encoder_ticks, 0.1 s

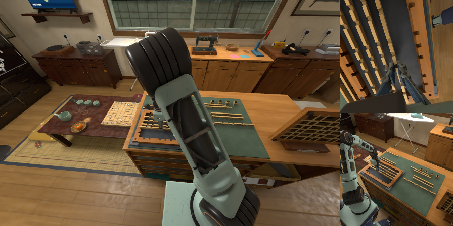R joints -50 37 -25 109 24 39 101, 435 237 69, 0 0 -100, -100 0 0, 9. Torso joints 340. Base. Head 5 48. Camera -1 142 695, 67 6 -74, 9 -100 0
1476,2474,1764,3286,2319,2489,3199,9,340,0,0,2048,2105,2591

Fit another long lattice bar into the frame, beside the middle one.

1479,2481,1769,3287,2323,2480,3195,0,340,0,0,2048,2105,2591
